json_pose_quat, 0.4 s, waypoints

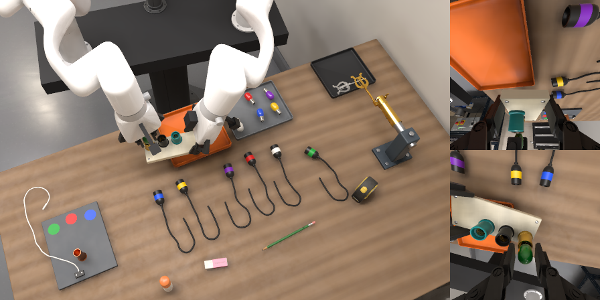R 593 -139 154, 0 8 -100, 28 -96 -8, 32. L 613 -11 115, -3 -38 -92, 100 -4 -2, 63. Camera 1182 -100 1195, -42 14 -90, 27 96 2
{"right": {"position": [0.593, -0.139, 0.154], "rotation": [0.041, -0.989, -0.139, -0.004], "gripper": 0.032}, "left": {"position": [0.613, -0.011, 0.115], "rotation": [0.129, 0.705, 0.682, -0.145], "gripper": 0.063}}

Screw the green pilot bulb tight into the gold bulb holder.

{"right": {"position": [0.593, -0.139, 0.153], "rotation": [0.039, -0.834, -0.550, -0.018]}, "left": {"position": [0.613, -0.011, 0.116], "rotation": [0.130, 0.705, 0.682, -0.147], "gripper": 0.053}}
